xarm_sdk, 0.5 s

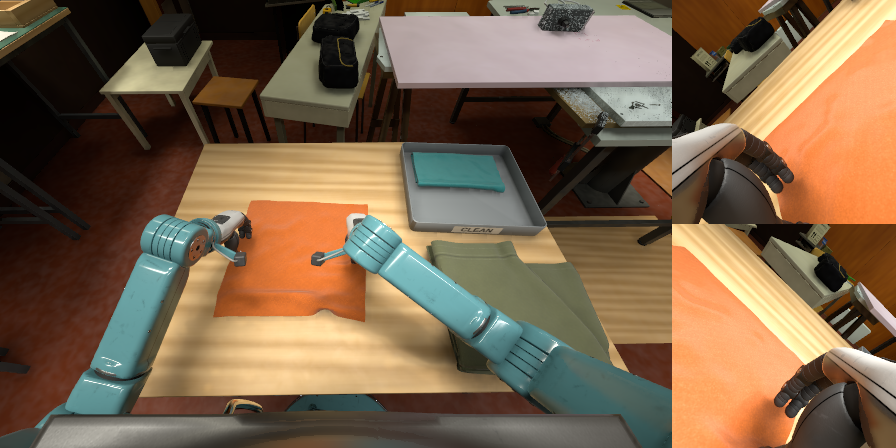R 469 -42 763, 0 0 -100, 100 -3 0, 42, tips 15 18 124, 21 75 126, 4 75 125. L 477 219 763, 2 -1 -100, -100 7 -2, 42, tips 15 -19 125, 21 -75 126, 4 -76 126. Base. Head 0 55. Camera 160 0 1302, 57 0 -82, 0 -100 0
right.set_servo_cartesian([468.5, -42.3, 762.8, -180.0, 0.0, 88.3])
right.set_gripper_position(369)
right.move_thumb(15.1, 18.5, 124.3)
right.move_index(21.2, 75.3, 125.5)
right.move_middle(4.0, 75.0, 125.2)
left.set_servo_cartesian([477.2, 218.8, 763.0, -179.1, -0.3, -93.8])
left.set_gripper_position(371)
left.move_thumb(15.0, -18.6, 124.6)
left.move_index(21.1, -75.4, 125.6)
left.move_middle(4.2, -75.7, 125.9)
base.move(0.0, 0.0, 0.0)
head.move(0.0, 55.0)

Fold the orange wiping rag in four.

right.set_servo_cartesian([470.9, -42.4, 742.6, -180.2, 0.0, 87.5])
right.set_gripper_position(371)
right.move_thumb(15.2, 18.1, 124.4)
right.move_index(21.2, 75.4, 125.5)
right.move_middle(4.0, 74.9, 125.2)
left.set_servo_cartesian([480.1, 217.2, 742.6, -180.1, 0.1, -92.3])
left.set_gripper_position(373)
left.move_thumb(15.2, -19.0, 124.6)
left.move_index(21.1, -75.5, 125.6)
left.move_middle(4.1, -75.3, 125.3)
base.move(-0.1, -0.1, 0.0)
head.move(-0.1, 55.0)
